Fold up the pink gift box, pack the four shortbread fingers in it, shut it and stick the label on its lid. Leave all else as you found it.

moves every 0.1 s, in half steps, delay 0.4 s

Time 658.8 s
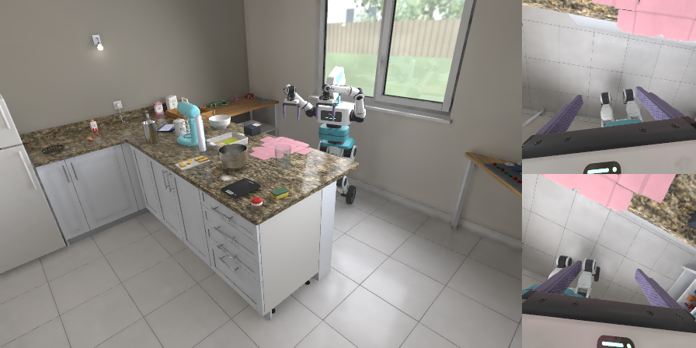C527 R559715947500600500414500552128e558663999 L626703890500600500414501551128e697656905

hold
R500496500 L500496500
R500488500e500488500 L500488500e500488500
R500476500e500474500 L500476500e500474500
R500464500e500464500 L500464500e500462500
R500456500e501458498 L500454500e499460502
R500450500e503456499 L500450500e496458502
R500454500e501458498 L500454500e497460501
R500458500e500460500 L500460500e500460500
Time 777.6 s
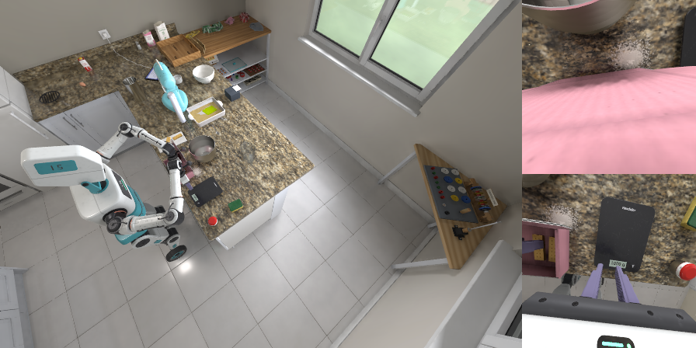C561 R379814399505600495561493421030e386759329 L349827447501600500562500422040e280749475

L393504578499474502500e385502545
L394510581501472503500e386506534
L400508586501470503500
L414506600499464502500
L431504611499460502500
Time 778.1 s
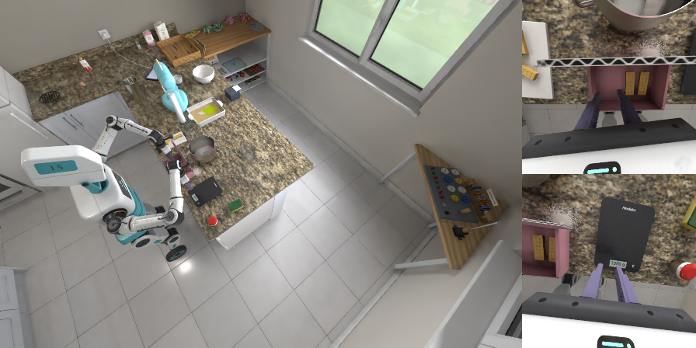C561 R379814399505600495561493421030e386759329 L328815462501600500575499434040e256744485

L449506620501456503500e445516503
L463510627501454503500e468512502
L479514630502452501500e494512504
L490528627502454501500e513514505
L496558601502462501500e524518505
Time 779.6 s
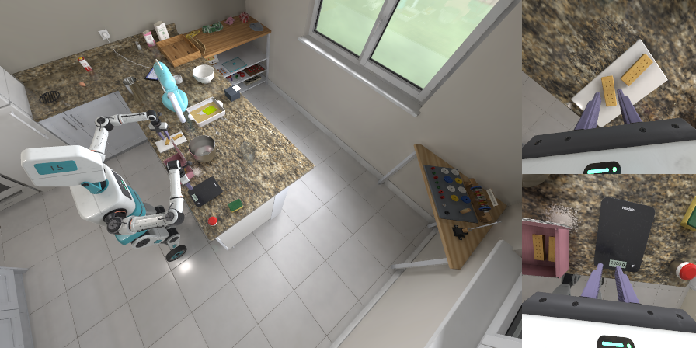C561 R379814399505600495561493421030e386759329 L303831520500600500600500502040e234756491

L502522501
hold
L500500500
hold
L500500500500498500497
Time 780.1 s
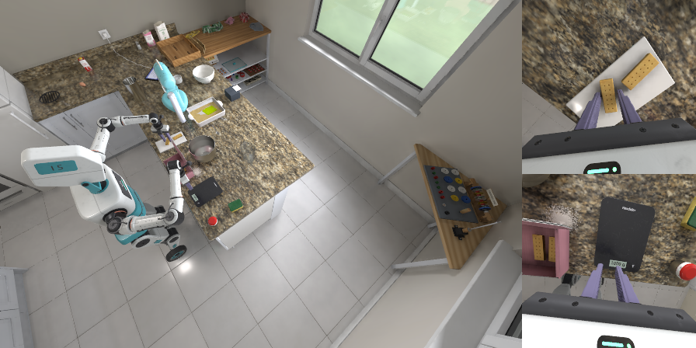C561 R379814399505600495561493421030e386759329 L303839520500600500600500501040e235759492

hold
hold
hold
L500500500500500500497
hold
L500500500500500500497
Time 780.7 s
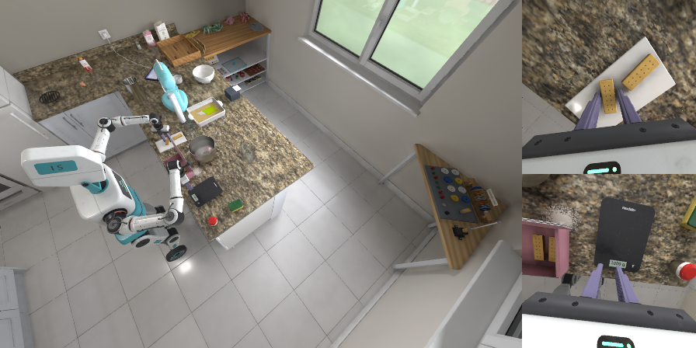C561 R379814399505600495561493421030e386759329 L303839520500600500600500502037e235759492

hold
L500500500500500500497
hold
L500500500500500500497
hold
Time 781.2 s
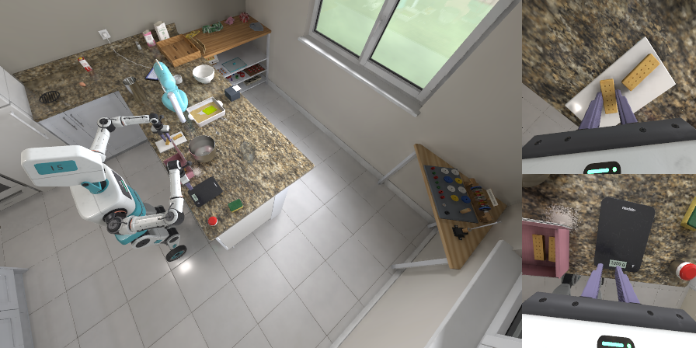C561 R379814399505600495561493421030e386759329 L303839520500600500600500502030e235759492

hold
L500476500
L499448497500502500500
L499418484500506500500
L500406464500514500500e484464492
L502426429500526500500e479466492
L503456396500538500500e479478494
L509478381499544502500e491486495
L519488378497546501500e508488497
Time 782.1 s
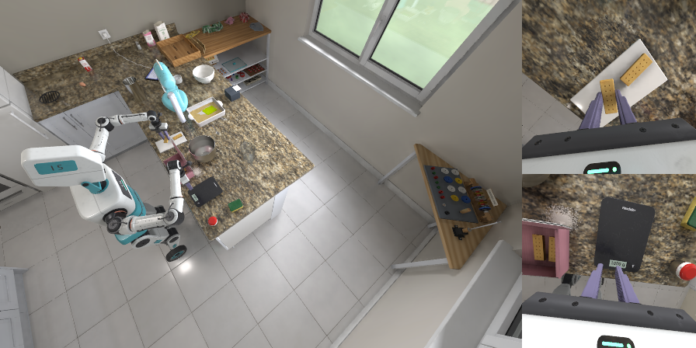C561 R379814399505600495561493421030e386759329 L303826518500600500600500499030e232754491

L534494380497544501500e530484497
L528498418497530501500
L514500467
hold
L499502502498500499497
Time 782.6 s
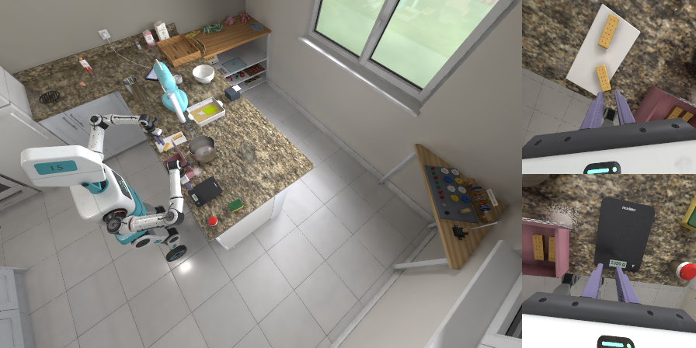C561 R379814399505600495561493421030e386759329 L306817489500600501593500463027e232749489

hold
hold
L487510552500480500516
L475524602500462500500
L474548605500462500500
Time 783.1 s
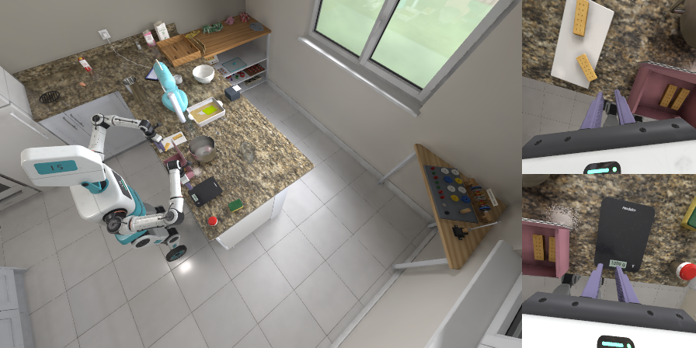C561 R379814399505600495561493421030e386759329 L309816482500600500589500454025e234748489

L481562582500470500500
L490542546502482501500
L496516516
hold
hold
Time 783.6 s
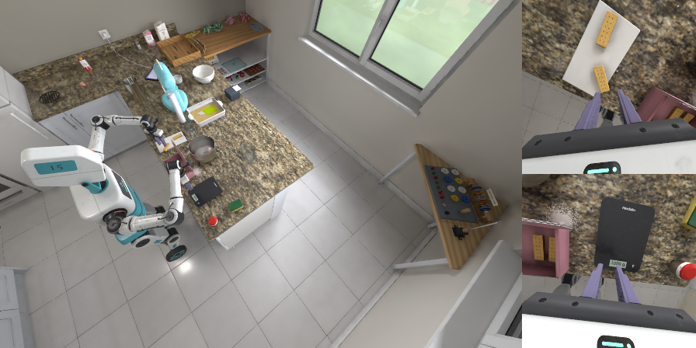C561 R379814399505600495561493421030e386759329 L305824500500600499597500476040e230754491

L500522500e500500500
L500544500e502506501
L500554500
L500550500
L498530499
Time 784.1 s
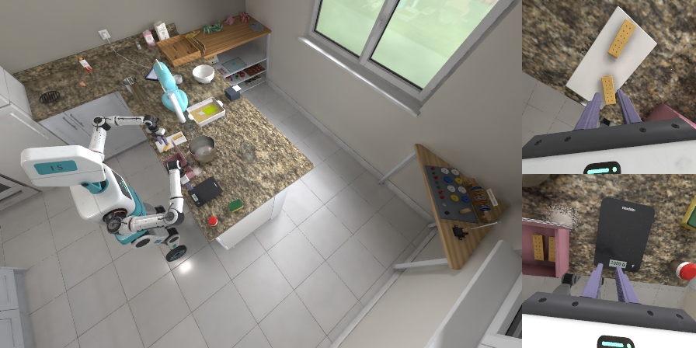C561 R379814399505600495561493421030e386759329 L304828504500600500598500481040e230755491

L500510500
L500500500
hold
L500500500500498500497
hold
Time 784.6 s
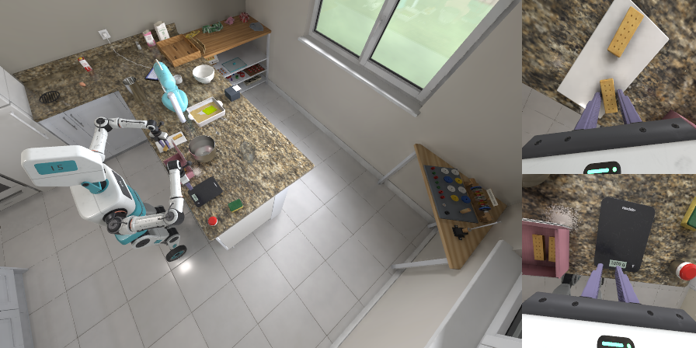C561 R379814399505600495561493421030e386759329 L304839504500600500598500481040e231758491

hold
hold
L500498500500500500497
hold
L500500500500500500497
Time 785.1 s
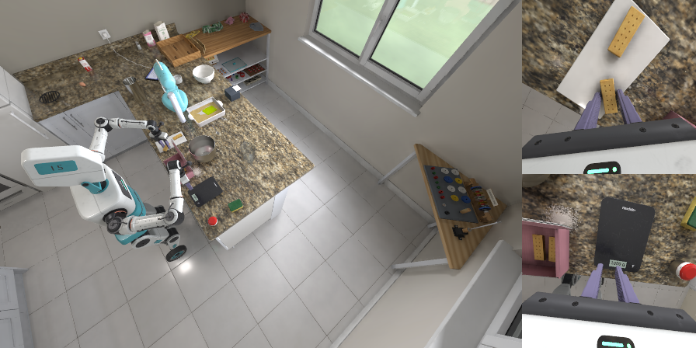C561 R379814399505600495561493421030e386759329 L304839504500600500598500482037e231758491

hold
L500500500500500500497
hold
L500500500500500500497
hold
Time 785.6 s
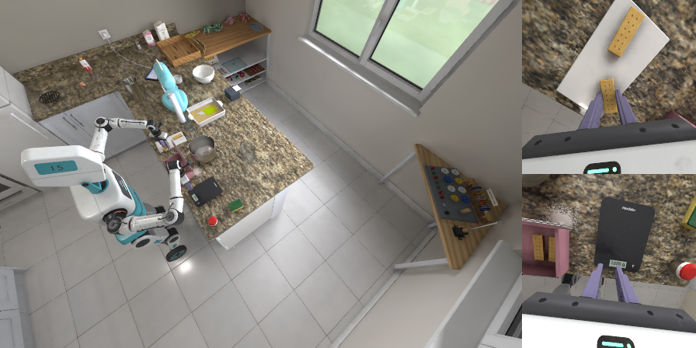C561 R379814399505600495561493421030e386759329 L304839504500600500598500482031e231758491

hold
L500476500
L500448500
L500416491500504500500
L501398476500510500500e493462492
L508420439500524500500e502464492
L519454404500536500500e512476495
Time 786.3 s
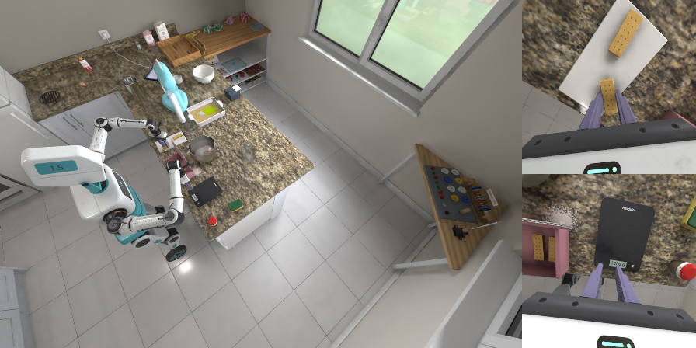C561 R379814399505600495561493421030e386759329 L304834504500600500598500482030e230757491

L532482388499542502500e533482497
L545492388497542501500e555476494
L561498397497540501500
L576498406500536500500
L588498415498534499500
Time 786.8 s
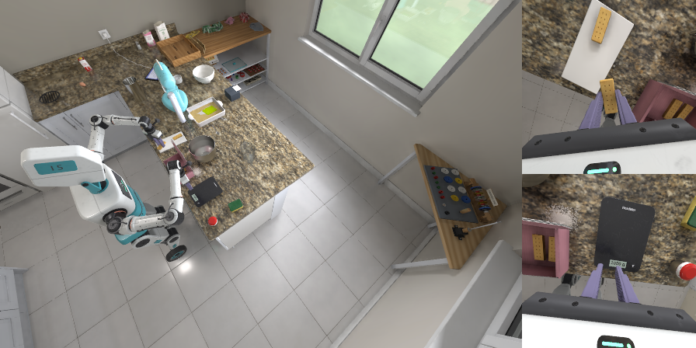C561 R379814399505600495561493421030e386759329 L308816485500600501591500458030e233749489

L593500422498534499500e605488470
L588516432498530499500e598496466
L574530446498524499500
L545524469499514497500
hold
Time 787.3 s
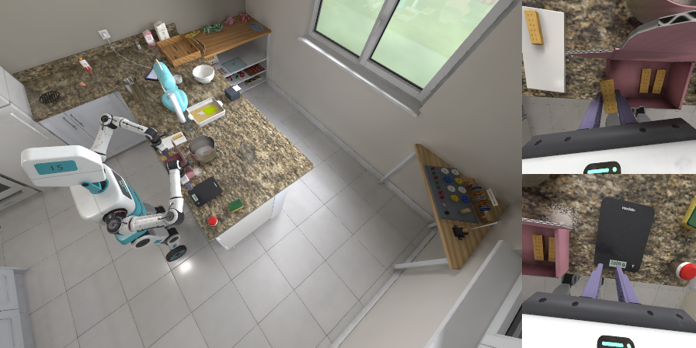C561 R379814399505600495561493421030e386759329 L329816461499600500571501429030e258744484

hold
hold
hold
hold
L500544500
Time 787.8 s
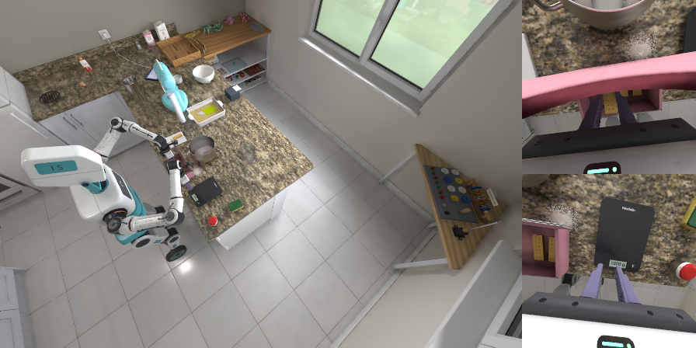C561 R379814399505600495561493421030e386759329 L339820453500600500562500422030e269746480

L500586500
L500594500
L503576499e513530502
L504550493
L508526488
L506510492
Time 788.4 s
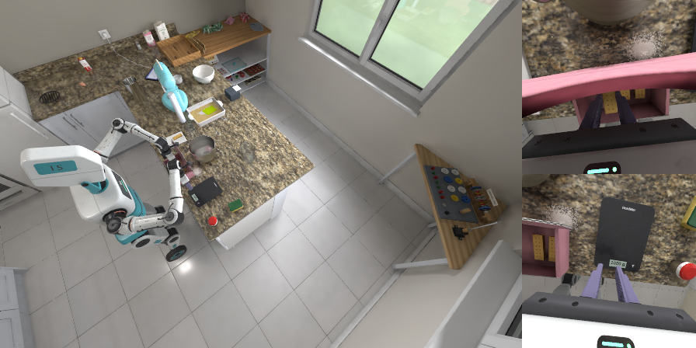C561 R379814399505600495561493421030e386759329 L339832453500600500562500422030e271752482

hold
hold
L501500498500500500510
hold
L500500500
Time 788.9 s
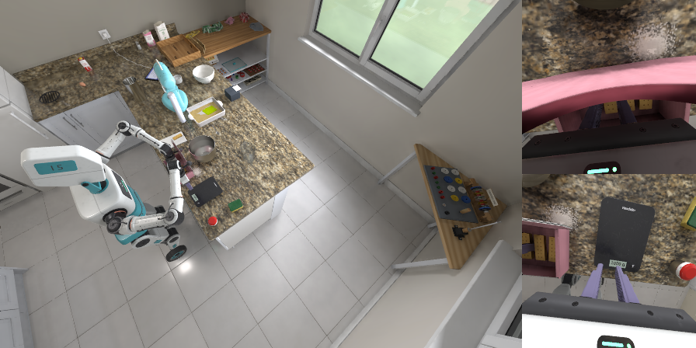C561 R379814399505600495561493421030e386759329 L340841451500600500562500422030e274755481

hold
L499494502
L500462500
L500422500
L496390503e483448494
L485382512e470444496
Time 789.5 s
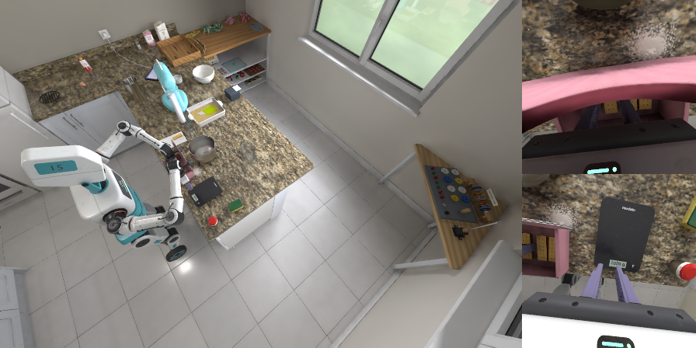C561 R379814399505600495561493421030e386759329 L340841451500600500562500422040e274755481

L450416537e437466518
L413464566e402494538
L397496585e383510542
L395508593e383518533
L408508602
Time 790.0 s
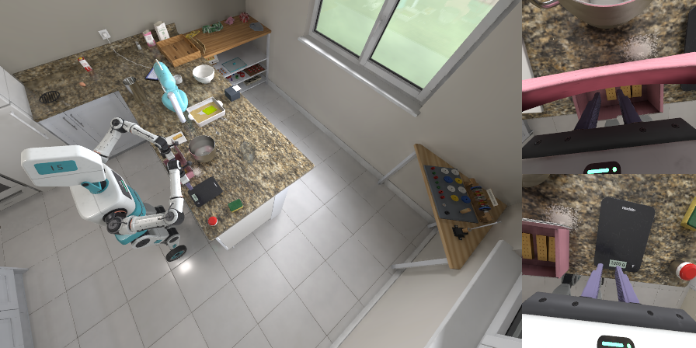C561 R379814399505600495561493421030e386759329 L338817453501600500562500422040e265744482

L425506612
L449506627501498503500
L478508632
L513510634502498501500e526506502
L537512631e561500499
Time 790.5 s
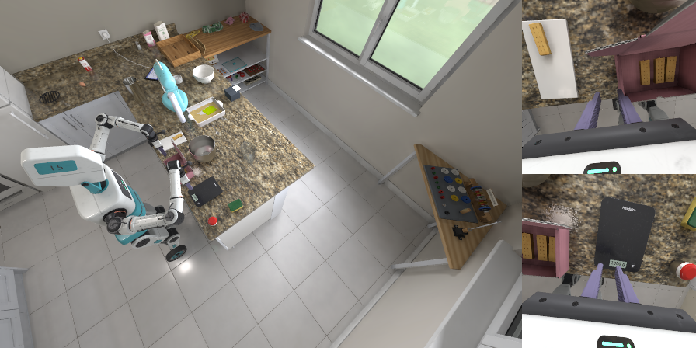C561 R379814399505600495561493421030e386759329 L312816478501600500562499422040e235750490

L549514616e580506498
L551516602e590514494
L548532591e593520489
L542566577
L531574554
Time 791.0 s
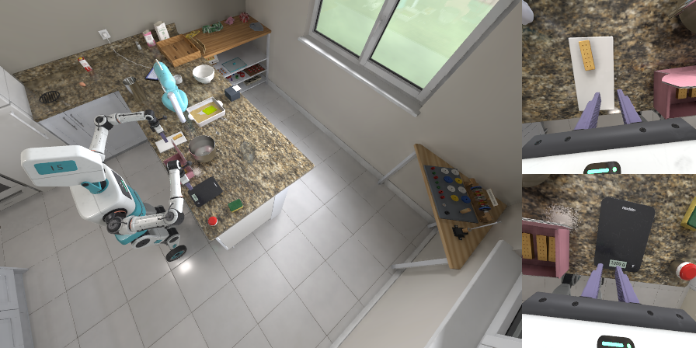C561 R379814399505600495561493421030e386759329 L312818513500600499563499423040e243753490

L516544526
L507512508
hold
hold
hold
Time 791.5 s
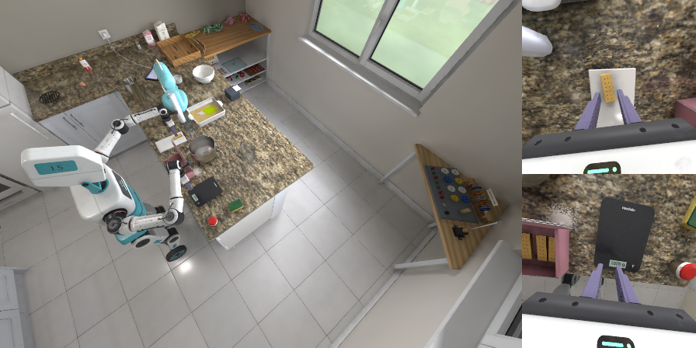C561 R379814399505600495561493421030e386759329 L321831532500600499563499423040e262761487

L501516498500498500500
L499530497
L497538496
L499534497500498500500
L499522497
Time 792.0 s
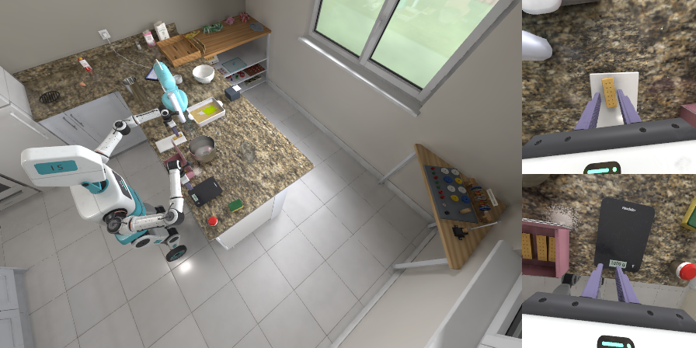C561 R379814399505600495561493421030e386759329 L322831532500600500563500423040e261762488

hold
hold
L500500500500500500497
hold
hold
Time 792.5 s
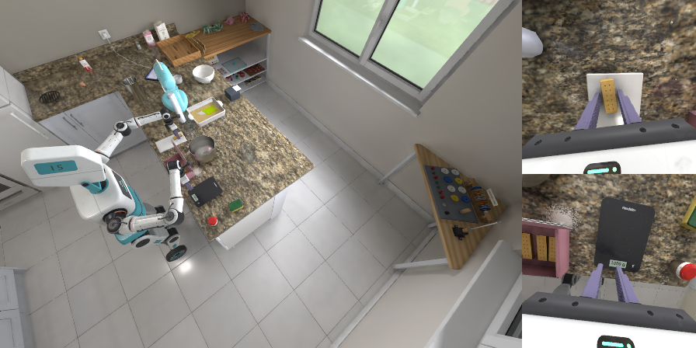C561 R379814399505600495561493421030e386759329 L321839532500600500564500424040e260765488

hold
L500500500500500500497
hold
L500500500500500500497
hold
L500500500500500500497
